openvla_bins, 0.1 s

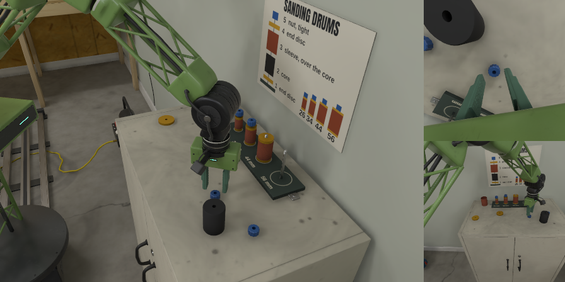R 9 121 888, -1 81 59, -97 -15 20, 40. Base. Camera 656, 1 -81 -59

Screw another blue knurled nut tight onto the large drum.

128 133 132 128 128 128 98 128 128 128
